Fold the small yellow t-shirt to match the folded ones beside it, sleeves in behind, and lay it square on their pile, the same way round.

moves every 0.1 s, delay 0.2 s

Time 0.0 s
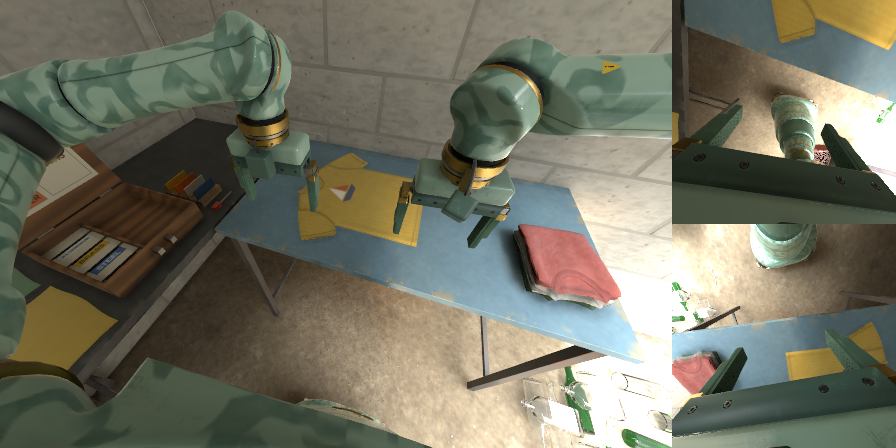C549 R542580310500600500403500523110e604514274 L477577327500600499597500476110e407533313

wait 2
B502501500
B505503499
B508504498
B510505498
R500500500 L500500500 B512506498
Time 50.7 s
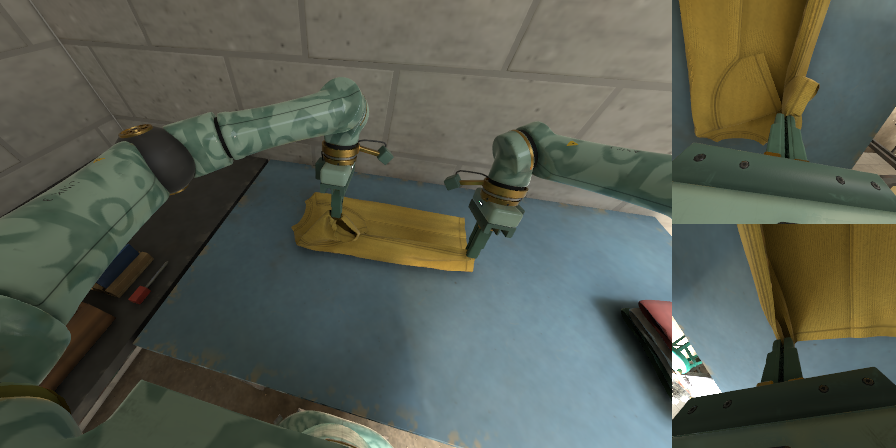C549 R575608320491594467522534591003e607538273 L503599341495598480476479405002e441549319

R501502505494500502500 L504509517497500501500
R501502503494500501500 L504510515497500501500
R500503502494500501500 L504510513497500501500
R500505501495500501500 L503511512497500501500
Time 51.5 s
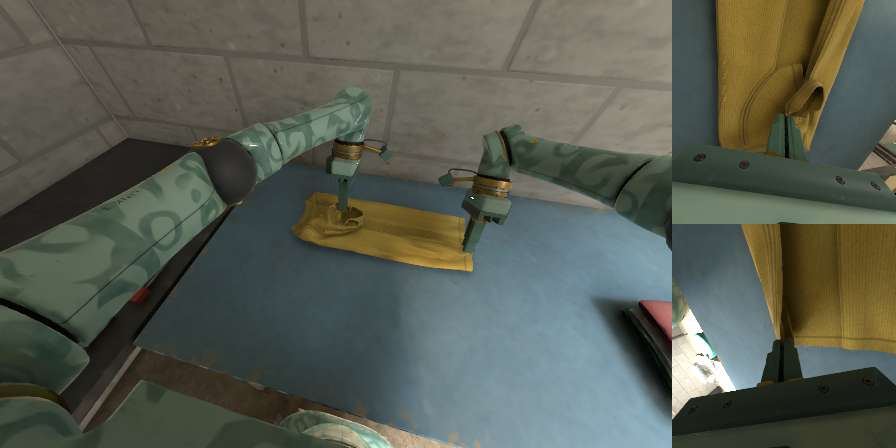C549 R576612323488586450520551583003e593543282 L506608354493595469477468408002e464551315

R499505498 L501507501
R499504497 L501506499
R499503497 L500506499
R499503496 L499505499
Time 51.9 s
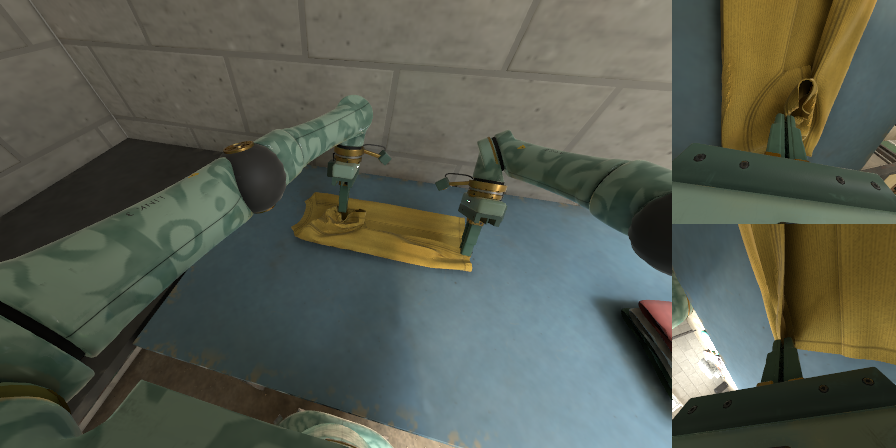C549 R575614322487584447520554581003e590545283 L506612355492594467477466409002e472551312

R499503495 L500504499
R499503494499500501500 L499504499
R499502495 L499503498
R499501497 L499501499499500500500
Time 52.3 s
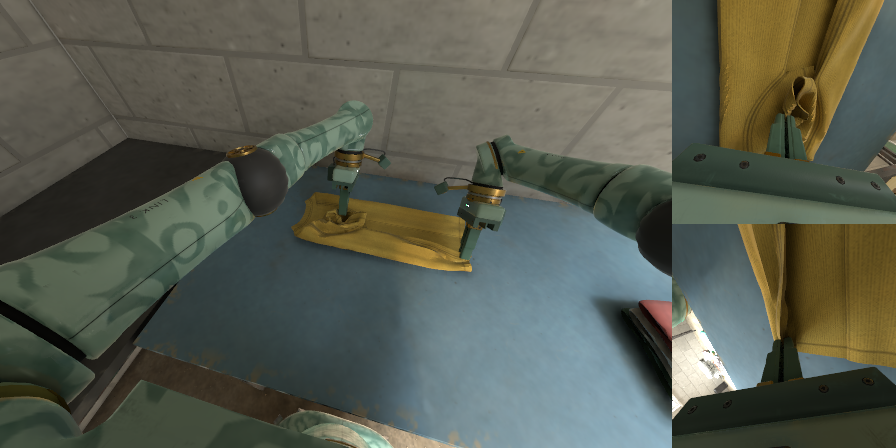C549 R575616320486583447519555581003e592546282 L506615355492594468477467408002e473552312

L500500499e508499497
Le500501500
hold
hold
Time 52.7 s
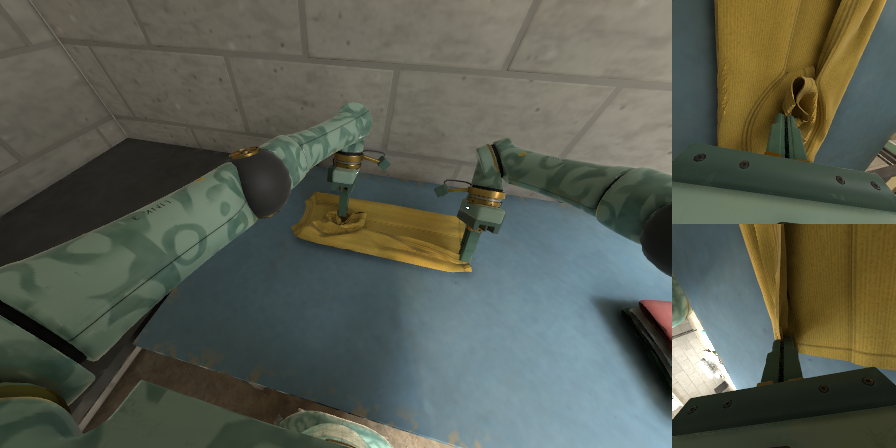C549 R575616320486583447519555581003e593546282 L506615355492594467477466409002e474552311

hold
R500500499501500499510 L500499500501500500510
R500500500501501499507 L500499501502500500509
R500499501501501499500 L499499501502500500497
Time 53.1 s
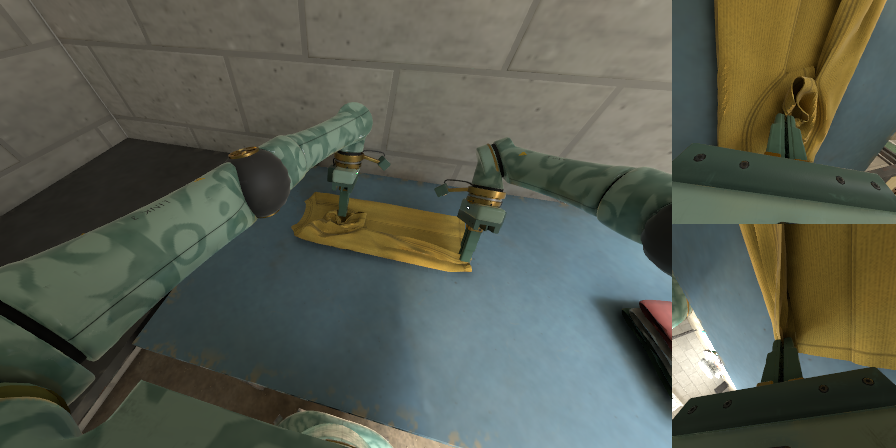C549 R575616320487584447520554582008e593546282 L506615355492594467477466409012e473552312

R500499501501500499505 L500499501502500499505
R500499501501500500500 L500498502503500499500
R500498502502500500511 L500498503503499499510
R501498503503500499500 L501498503502499499500
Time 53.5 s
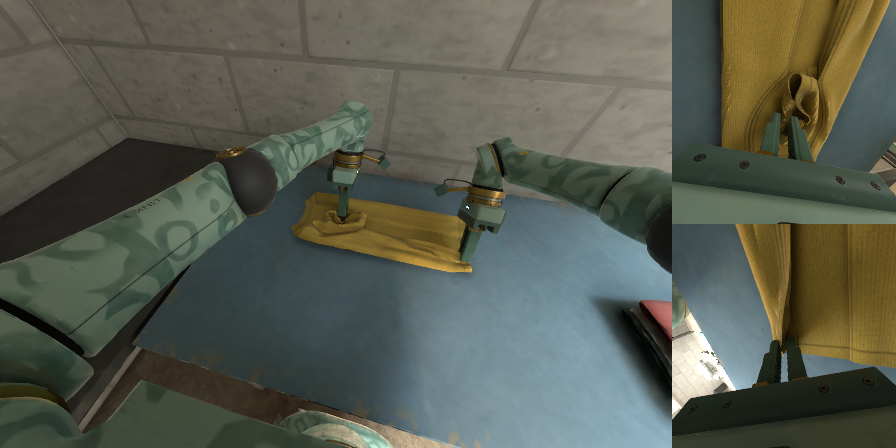C549 R575616321487585449521553582021e594545282 L506614356493596472477471407008e468553313

R501498504503500499500 L502497504503500499515
R501498506505500498500 L502496506504500499500
R501496508508500498500 L501495509505500499500
R503495510509500498500 L502494511505500499500
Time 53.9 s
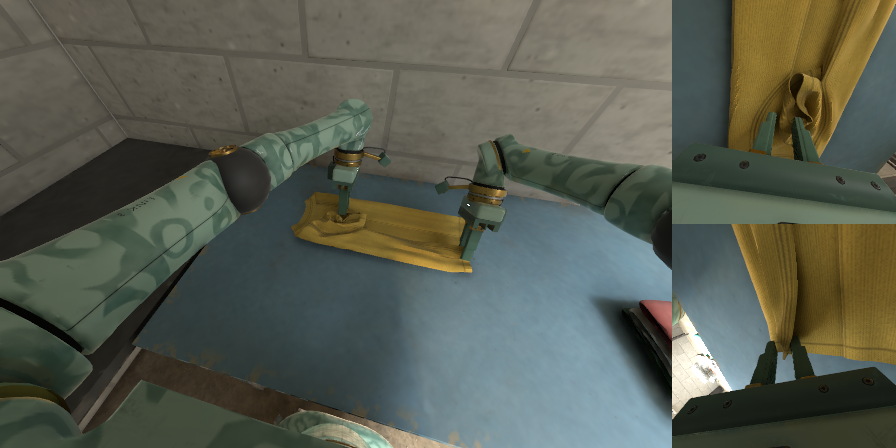C549 R575616323489588453522548585021e595544281 L507613358494597475477475406023e466553314

R504494511509500498503 L503493511506500499500
R503493511509500498500 L503492510506500499500
R502492510509500498504 L501491507505500498506
R502490508509500498500 L501490504505500498500
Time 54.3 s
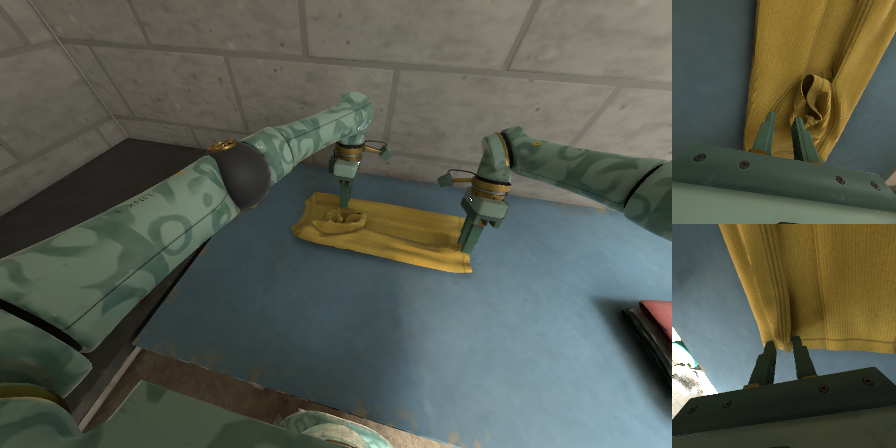C549 R577613328492594466523535591024e599542279 L508610363495599484477483404023e466551314

R502488506509501497503 L501489502505500499504
R502486506509501497500 L501486500504500499500
R502483506508500498503 L501484498504500499503
R501481505508500498500 L501483498504500499500
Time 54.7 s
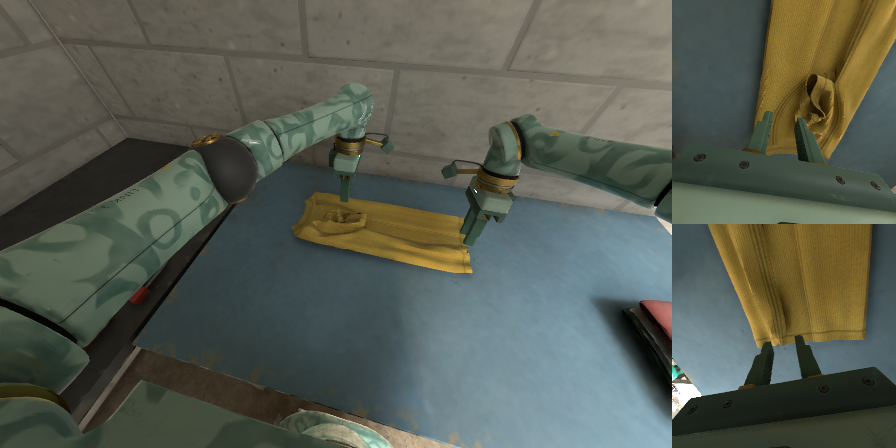C549 R578608331495598479524521595031e603538276 L508606364497600491477490403032e460550316

R501480504508500498504 L500482497503500499503
R501479504508500498500 L501481496503500499500
R501478503507500498500 L500481496503500499500
R501478502507500498500 L500481494503500499500e489488503
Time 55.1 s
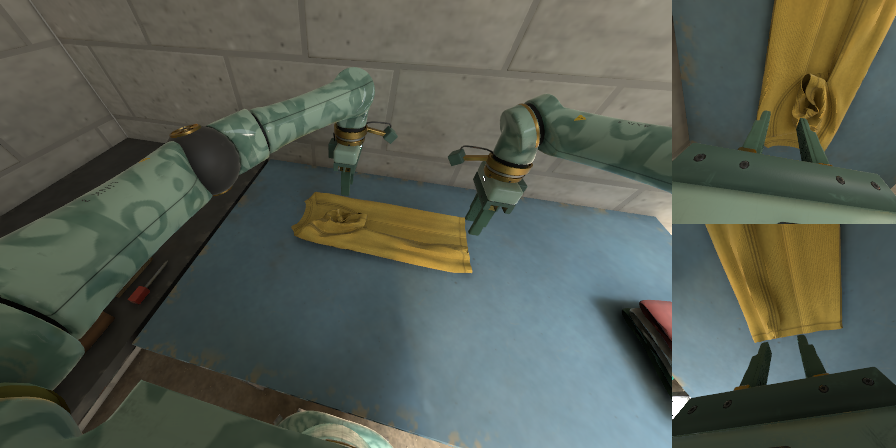C549 R578600334498600491525509596038e608533273 L509598363499600497477496403038e454547318

R501479502507500499500 L500482493503500499500
R500487501 L500488496
R500496500501500500503 L500497498500500500503
L500500500
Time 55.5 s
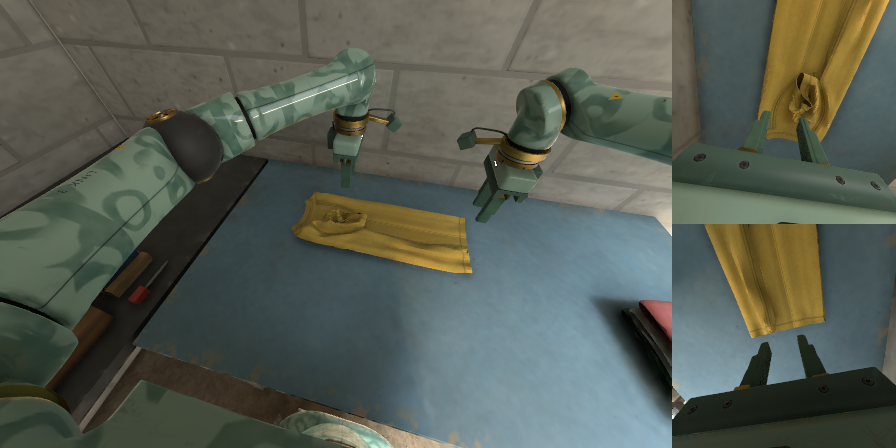C549 R578592335500600500525500597038e610529270 L509591361500600501477501403038e450543319

hold
hold
hold
hold
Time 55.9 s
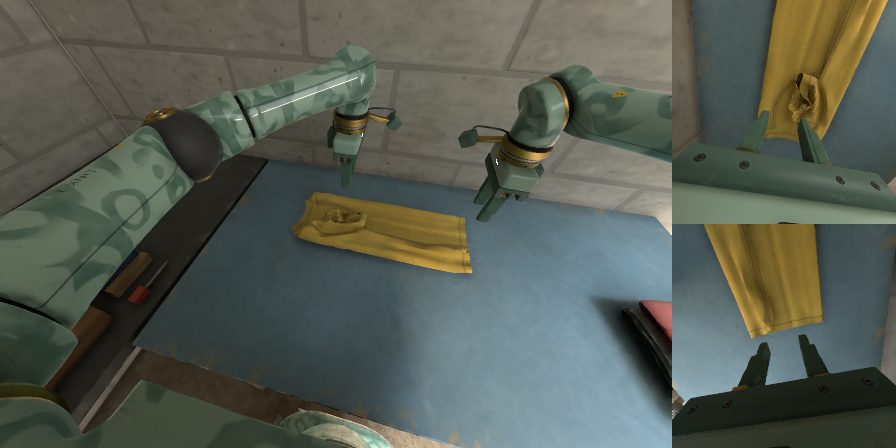C549 R578592335500600501525500597041e610529270 L509591361500600501477501403041e450543319

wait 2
L499501497
L499504495500500500497
L498507492
L498510490
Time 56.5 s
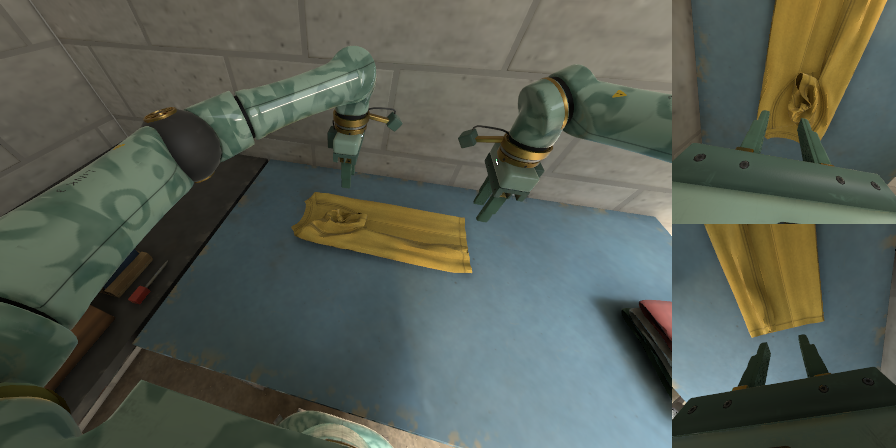C549 R578592335500600500525500597041e610529270 L509592361500600501476501403039e449544319

L498513489
L497514488499501500495
L497516488
L498518489
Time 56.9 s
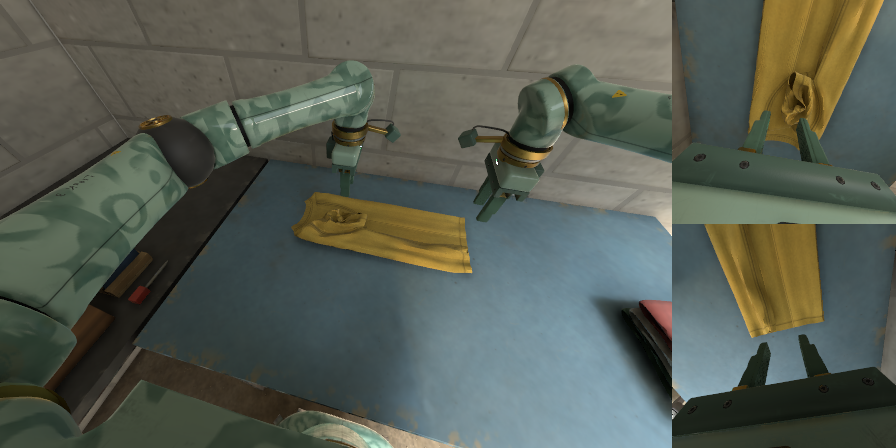C549 R578592335500600500525500597041e610529270 L508598356500600500476500403033e445547319

L498519491
L498519493
L499518495
L499517497500500500497
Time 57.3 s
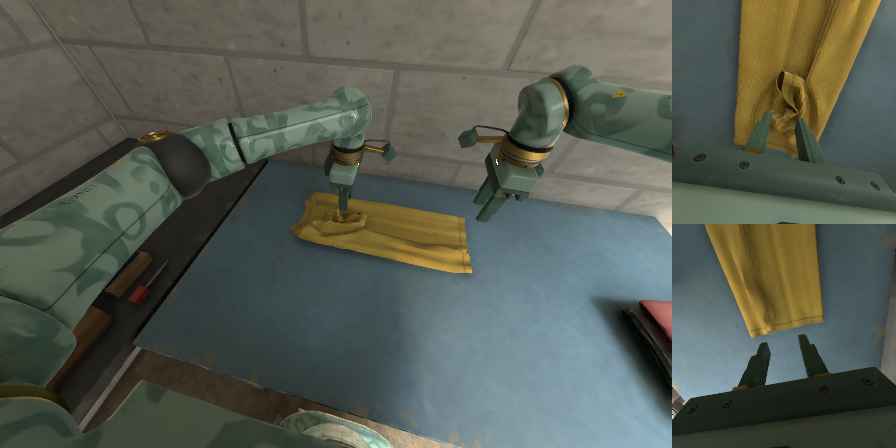C549 R578592335500600500525500597041e610529270 L507605352500600500476500403033e442552318

L499515498
L500513498
L500510499
L500507499
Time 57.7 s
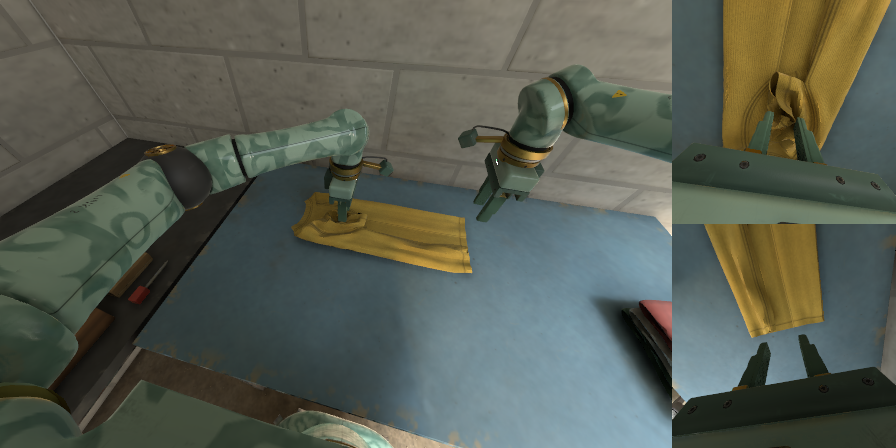C549 R578592335500600500525500597041e610529270 L507613351500600500476500403030e442556317

L500503499
hold
hold
hold
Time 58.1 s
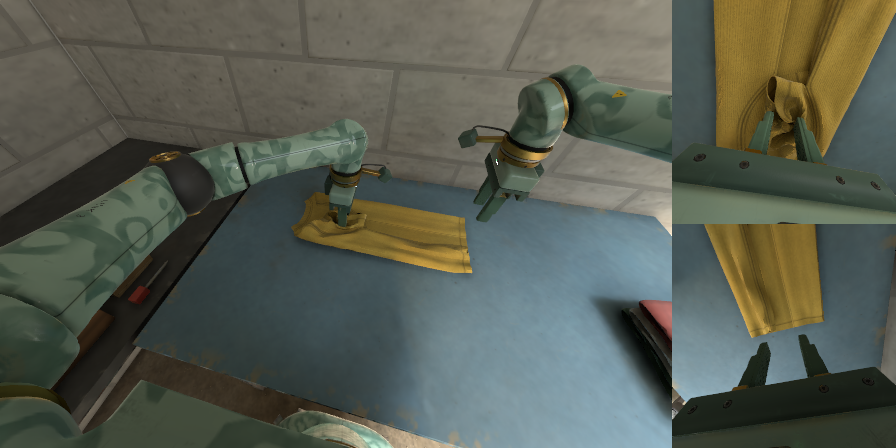C549 R578592335500600500525500597041e610529270 L507615351500600500476500403030e442558317

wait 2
L500500501500500500494
L500500502500500500490
L500500502500500500493
L501500502500500500490
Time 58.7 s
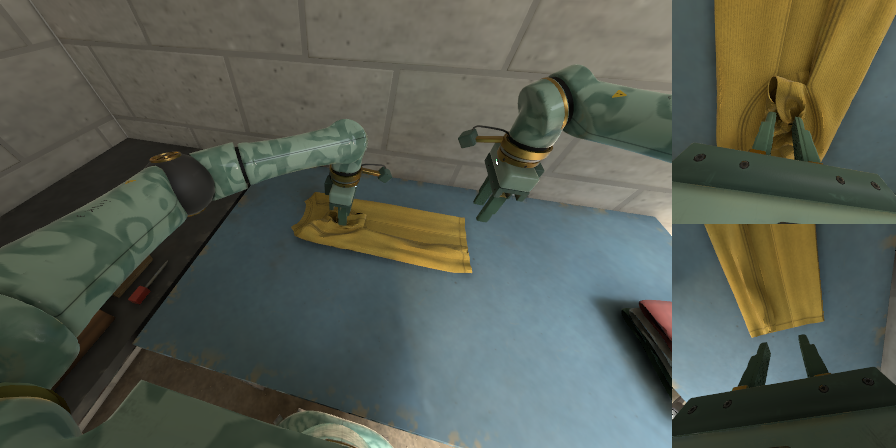C549 R578592335500600500525500597041e610529270 L507615351500600500476500403020e443558317

L501500502
L500500503501500500497
L500500503
L500500502500500500495
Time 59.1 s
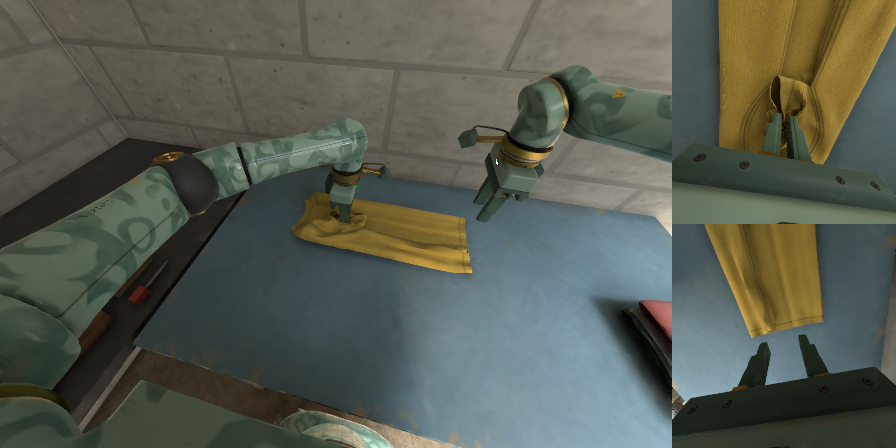C549 R578592335500600500525500597041e610529270 L507616353500600500476500403003e444558317

L500500502
L500500502
L500500501
hold
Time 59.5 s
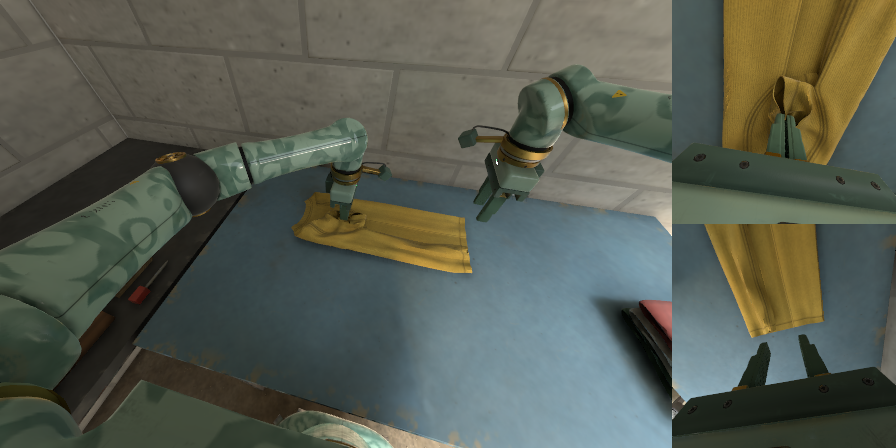C549 R578592335500600500525500597041e610529270 L507616354500600500476500403002e445558317

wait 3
L501498501
L501497503
L501495505
L501495506
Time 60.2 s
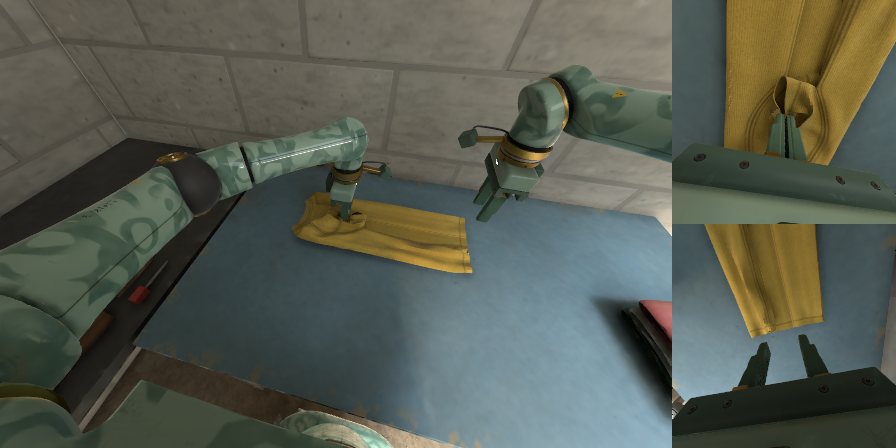C549 R578592335500600500525500597041e610529270 L508616355500600500476500403002e445558317

L501495507
L501496507
L502497508
L502499508
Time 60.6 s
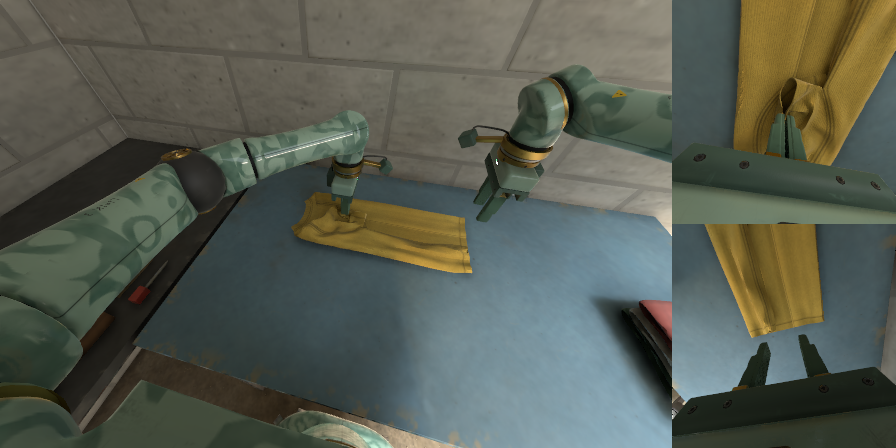C549 R578592335500600500525500597041e610529270 L508614358500600500476500403002e448556317

L501500509
L501500509
L501500508
L501501507
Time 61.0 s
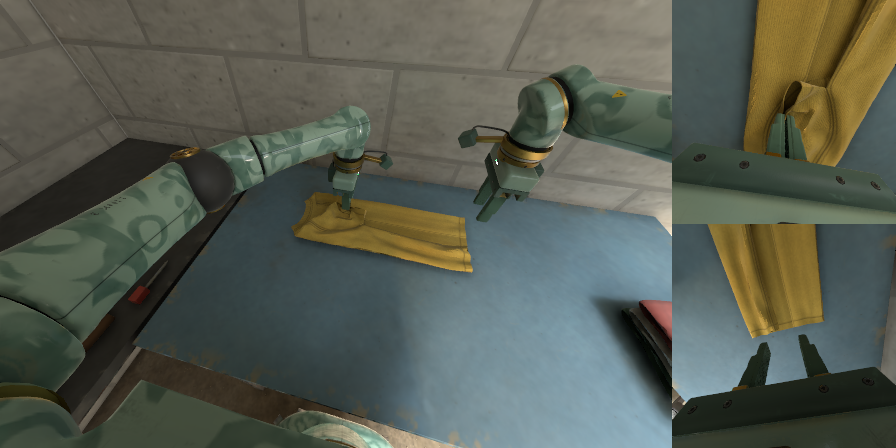C549 R578592335500600500525500597041e610529270 L509614362500600499476499403002e452556317

L501501505
L501501504
hold
hold
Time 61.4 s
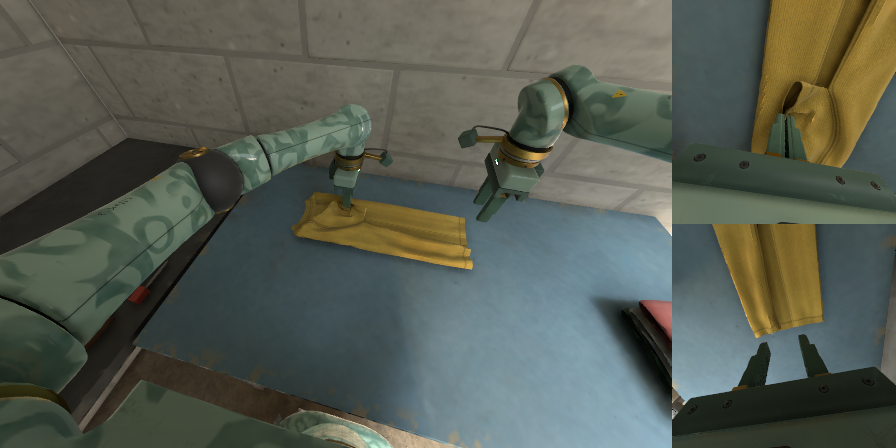C549 R578592335500600500525500597041e610529270 L509614365500600500476500403002e455556316

hold
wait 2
L499500498
L499500497
L498501495
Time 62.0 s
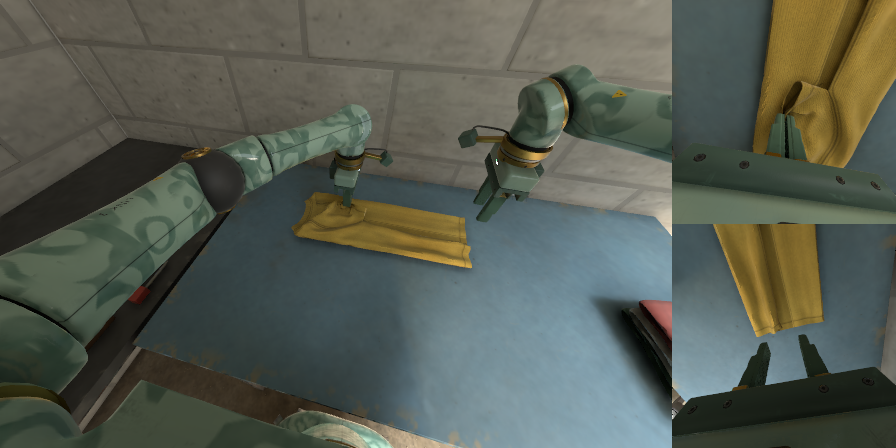C549 R578592335500600500525500597041e610529270 L509615365500600500476500403002e455556316

L498501494
L497501493
L498501493500500499500
L498501494
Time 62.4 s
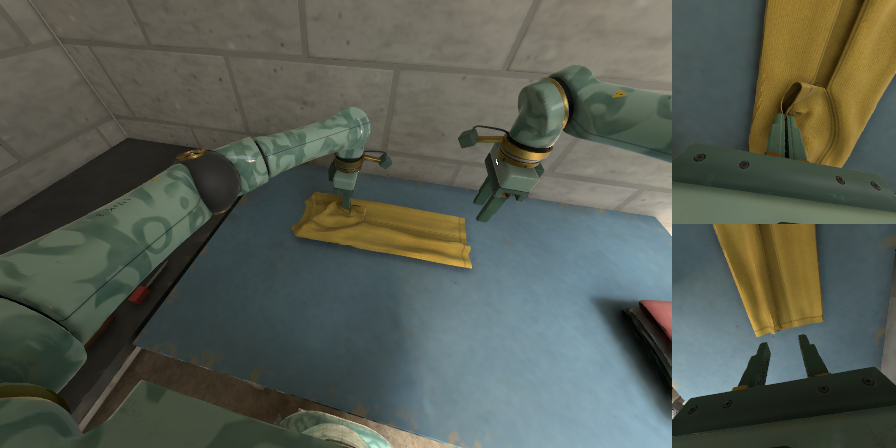C549 R578592335500600500525500597041e610529270 L509615363500600500476500403002e452557317

L498500494
L498500494
L499501496
L499500498
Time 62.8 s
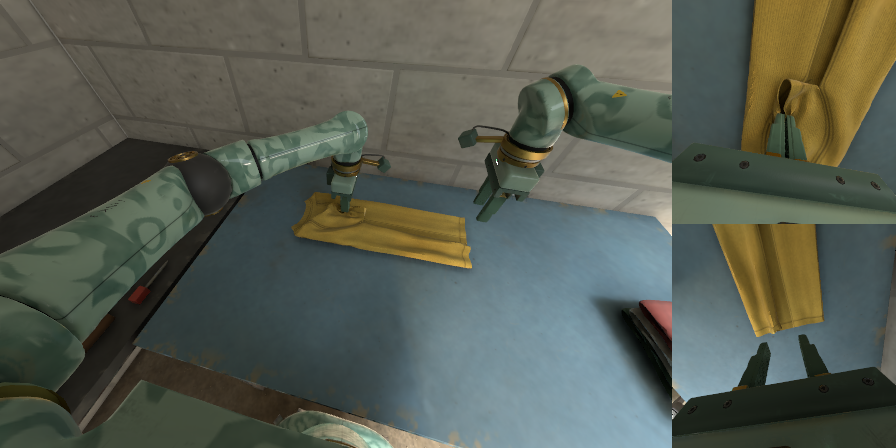C549 R578592335500600500525500597041e610529270 L508616360501600500476500403002e448557317

hold
L500499499
hold
hold
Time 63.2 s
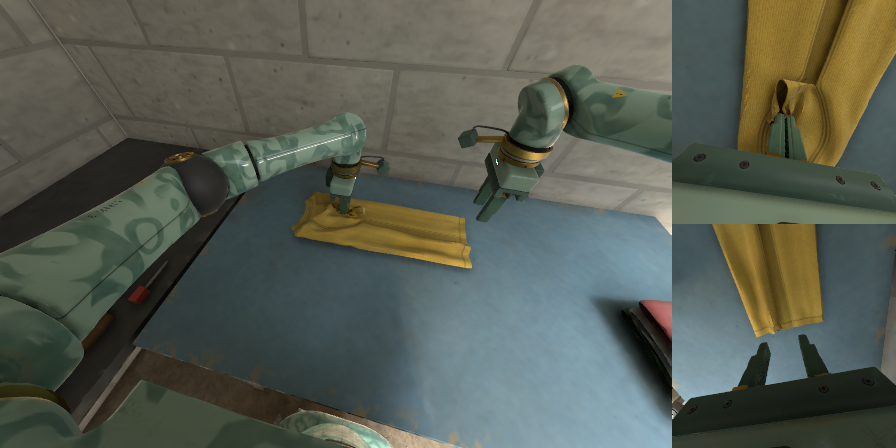C549 R578592335500600500525500597041e610529270 L507616359501600500476500403002e448558317

hold
L500496499
L500492498
L499488497
L499486497
L499485496500499501500
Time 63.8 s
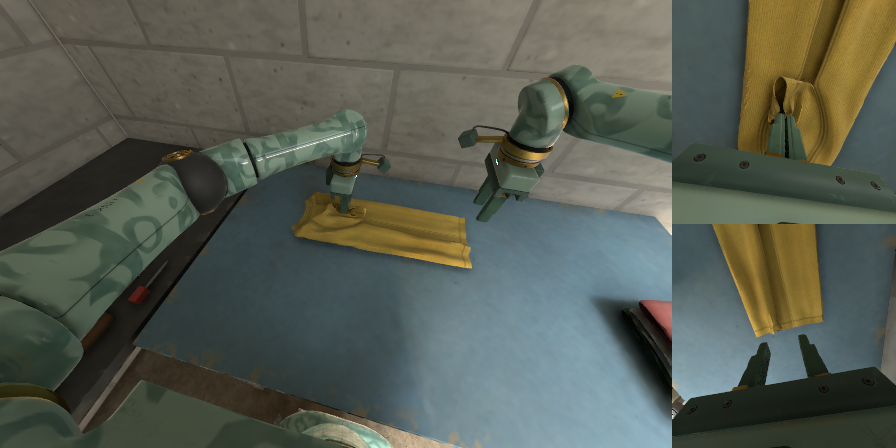C549 R578592335500600500525500597041e610529270 L507613358501600500476500403002e447556317

L498484494
L498482492500500500500
L498482490
L497482488
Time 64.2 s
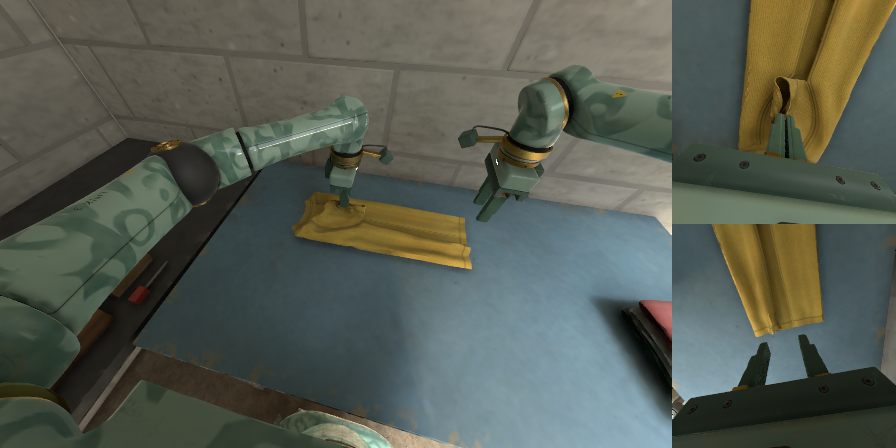C549 R578592335500600500525500597041e610529270 L507606356500600501476501403002e445552318

L496482487
L496483484
L495483480
L494485478
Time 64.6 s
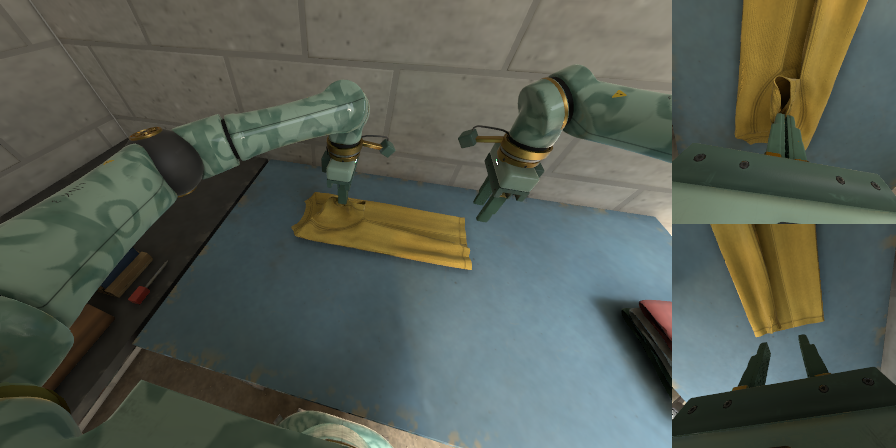C549 R578592335500600500525500597041e610529270 L506598350500600501476501403002e440548319

L495488477
L495492477
L494494478
L495496479
